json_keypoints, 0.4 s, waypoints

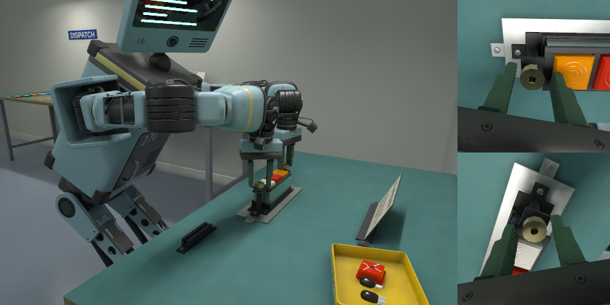R 498 -128 99, 0 -2 -100, -93 -37 1, 39. L 544 58 98, 1 0 -100, -44 -90 0, 39. Base. Camera 668 -997 442, -28 92 -28, 96 29 0
{"right": {"points": [497.4, -125.9, 219.0, 524.9, -117.2, 98.9, 470.1, -138.7, 99.2]}, "left": {"points": [543.2, 58.0, 218.5, 530.9, 31.7, 98.4, 556.9, 84.5, 98.6]}, "base": [0.0, 0.0, 0.000]}

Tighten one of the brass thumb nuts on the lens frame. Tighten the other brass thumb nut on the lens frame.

{"right": {"points": [497.8, -126.4, 219.2, 506.4, -100.1, 98.8, 488.6, -156.1, 99.7]}, "left": {"points": [543.8, 57.7, 219.2, 556.4, 31.5, 99.1, 531.9, 85.0, 99.3]}, "base": [0.0, -0.1, 0.000]}
